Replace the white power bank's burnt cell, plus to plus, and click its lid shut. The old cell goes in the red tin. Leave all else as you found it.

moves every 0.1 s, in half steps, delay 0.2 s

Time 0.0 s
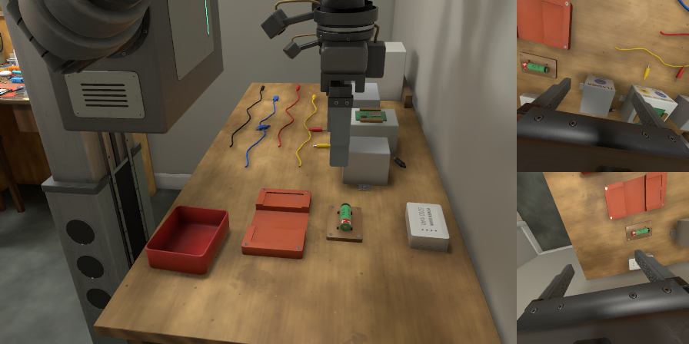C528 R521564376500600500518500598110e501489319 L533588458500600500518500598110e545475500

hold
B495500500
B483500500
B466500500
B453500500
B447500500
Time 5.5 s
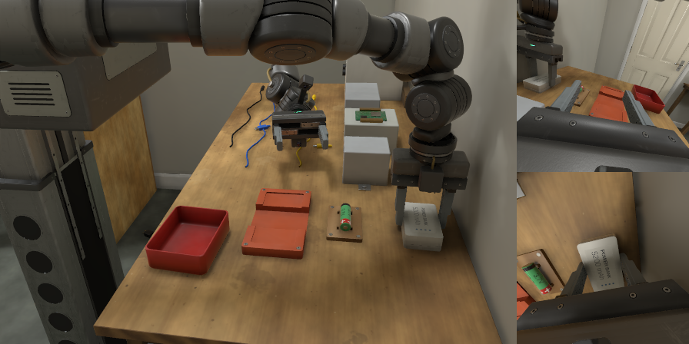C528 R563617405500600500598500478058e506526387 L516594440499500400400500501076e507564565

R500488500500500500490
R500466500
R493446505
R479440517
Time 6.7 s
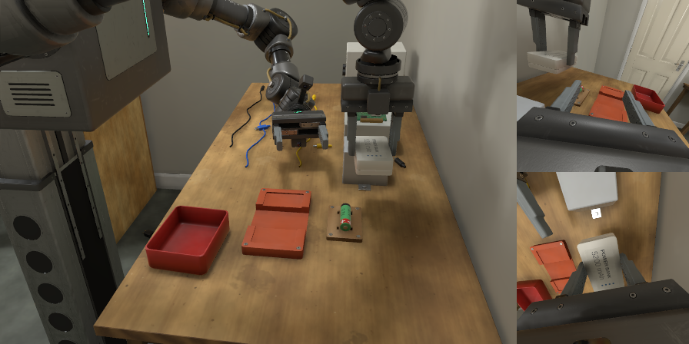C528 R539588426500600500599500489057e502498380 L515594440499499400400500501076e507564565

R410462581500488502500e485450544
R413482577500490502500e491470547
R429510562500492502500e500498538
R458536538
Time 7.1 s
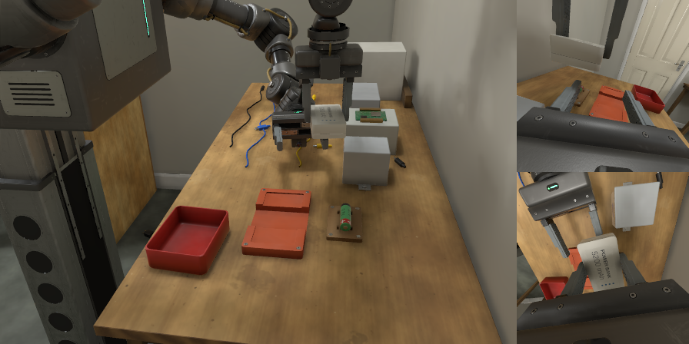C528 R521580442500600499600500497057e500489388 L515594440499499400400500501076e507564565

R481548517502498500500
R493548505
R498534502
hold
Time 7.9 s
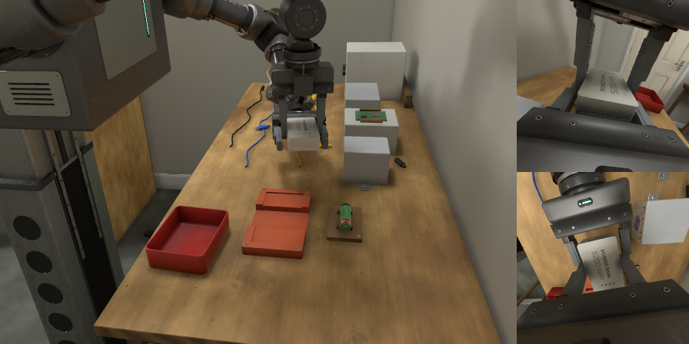C528 R516590447500600500600500499057e502496392 L516594440499500400400500501076e507564565

hold
L500500500500500500460
L500500500500500500460
L498500500500500500460
L498500500500500500460
L498500500500500500460
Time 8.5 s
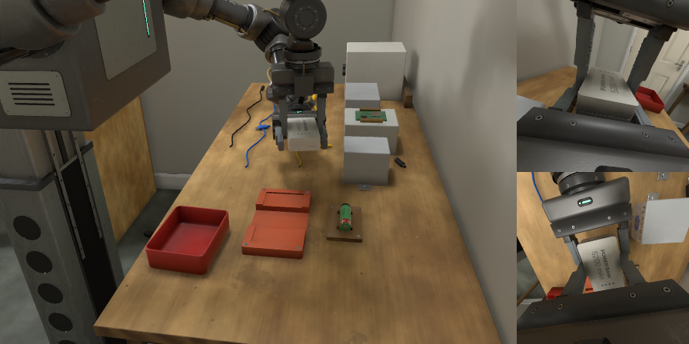C528 R516590447500600500600500499057e502496392 L516594440499500400400500501058e507564565

L498498500500500498490
R500498500 L498498500500500498490
R500484500 L498498500500500500490
R500470500 L498500500
R500458500
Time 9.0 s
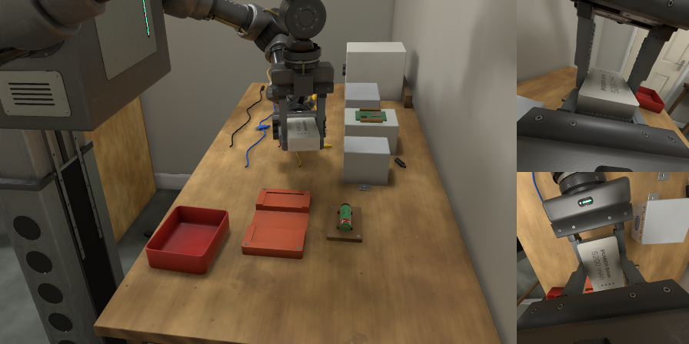C528 R516590447500600500600500499057e502495392 L516594440499500400400500501058e507564565

R500456498
R514460486
R531466470500502500500
R557486446500506500500
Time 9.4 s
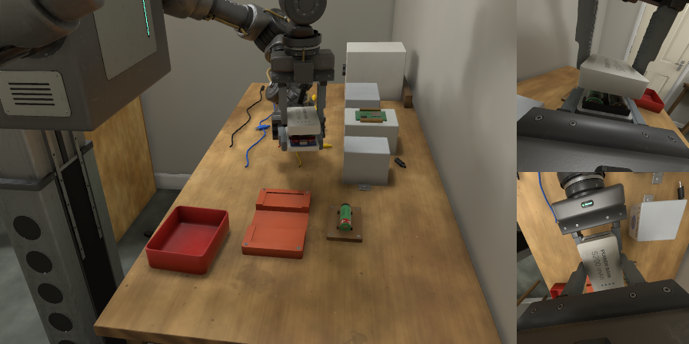C528 R516582447500600500600500499057e500490391 L515594440499500400400500501058e507564565

R579508425500510500500
R591530413500512500500
R595542412500512500500
R592552415500512500500
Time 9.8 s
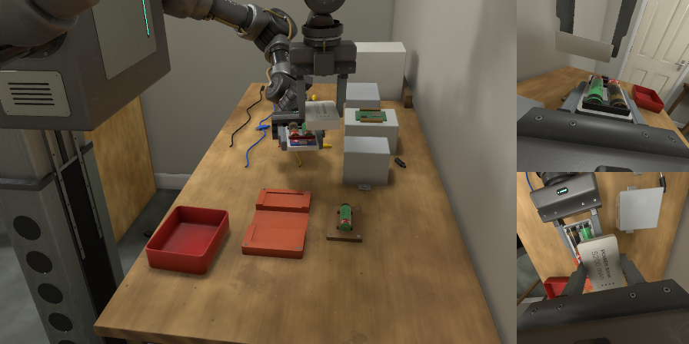C528 R528581435500600500600500494057e500491383 L515594440500500400400500500058e507564565

R588558419500512498500
R583570424500512498500
R580578428498512498500
R569590436498510498500
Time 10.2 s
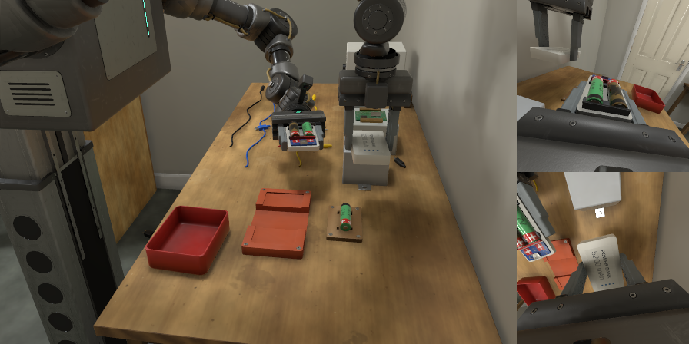C528 R548593416499600501599501485057e503501380 L515594440500500400400500500058e507564565

R556592450498508498500
R533582471500506498500
R516566488
R504550499
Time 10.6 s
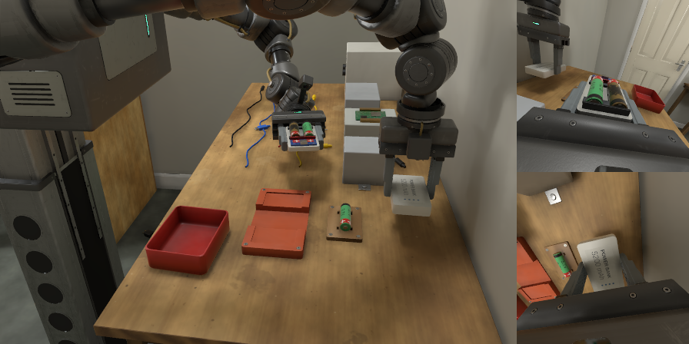C528 R559609406499600500598501479057e506516384 L516594440500500400400500500058e507564565

R500540500e501542504
R498526500e500528500
hold
R500500502
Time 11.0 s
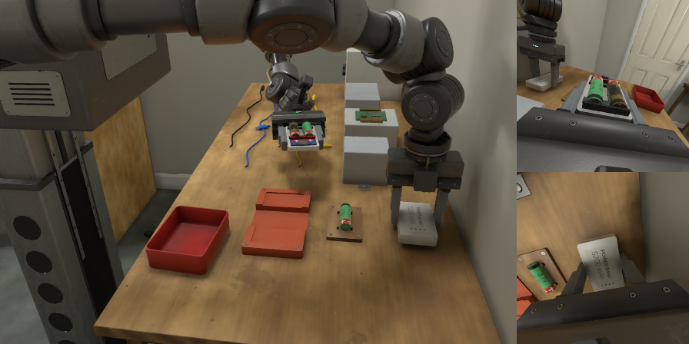C528 R560619405500600500598500478057e506524384 L516594440500500400400500500058e507564565

hold
hold
hold
R500500500500500500515
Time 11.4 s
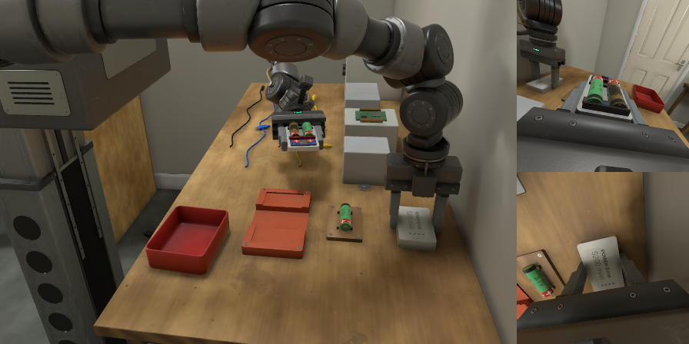C528 R560619405500600500598500478057e506524385 L515594440499500400400500501058e507564565

hold
hold
hold
R500496500
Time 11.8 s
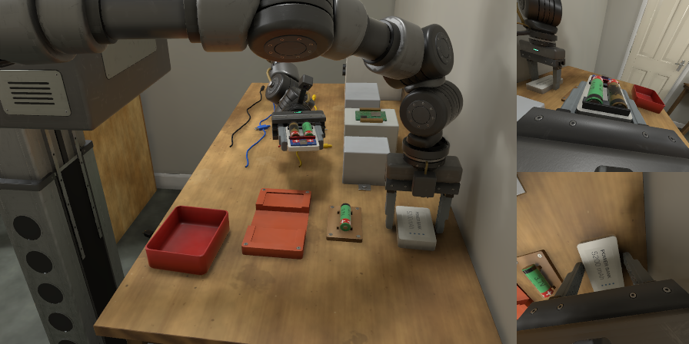C528 R560619405500600500598500478072e506524385 L515594440499500400400500501058e507564565

R500478500
R498456502500502500500
R489430508500512500500
R475414520500526500500
R455408539500546500500
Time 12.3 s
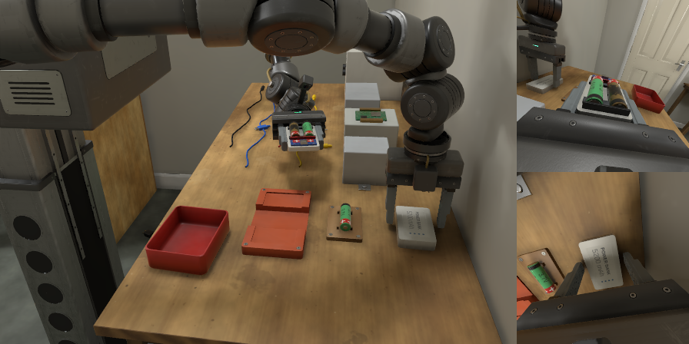C528 R560614406500600500597500477072e506518383 L516594440499500400400500501058e507564565

R436412557500562500500e489438478
R422422569500572502500e487436490
R415432574500574502500e486434502
R411444579500574502500e486438514
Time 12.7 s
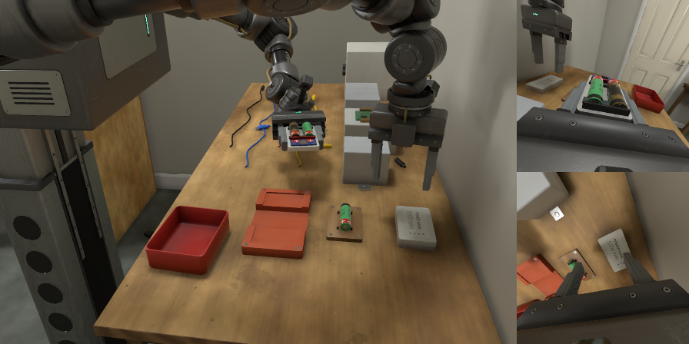C528 R550596414501600500584499446072e504505378 L515594440499500400400500501058e507564565

R406450582500576502500e486442524
R406460584500576502500e489454533
R404468584500574502500e491464541
R406482582500568502500e493472545
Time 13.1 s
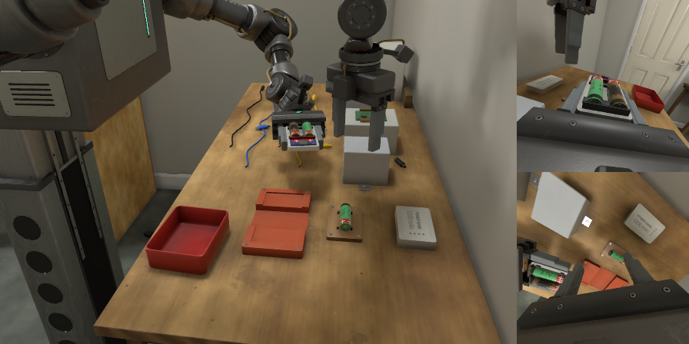C528 R533584430500600500546499411072e501494382 L516594440499500400400500501058e507564565

R413496577500560500500e498488550
R436516557500538500500
R462530533500518502500
R484536512502506502500
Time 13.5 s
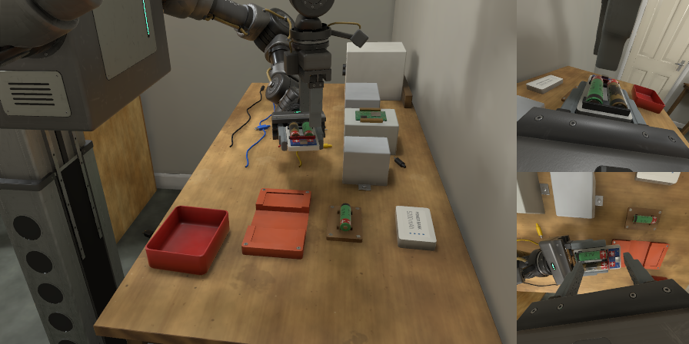C528 R515582446500600499504499400072e501491391 L515594440499500400400500501058e507564565

R496534501
R498522498
R500508500
hold
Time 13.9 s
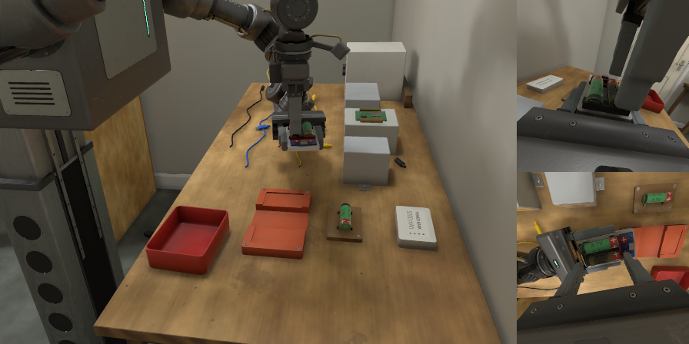C528 R512588448500600500499500400072e502496393 L516594440499500400400500501058e507564565

hold
hold
R500500500500500500460
R498500500500500500460
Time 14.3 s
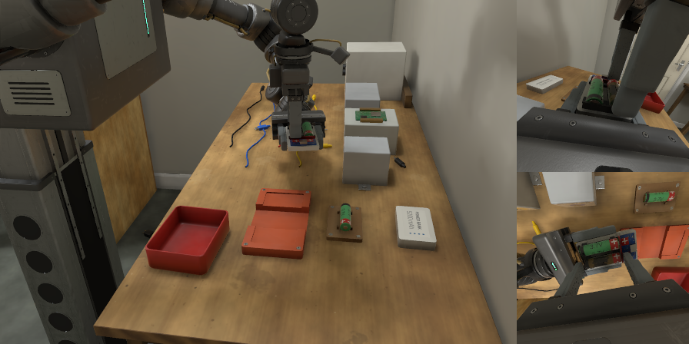C528 R512589448500600500499500400072e502496393 L516594440500500400400500500058e507564565

R498500500500500500460
R500500500500500500490
R500500500500500500490
R500500500500500500490
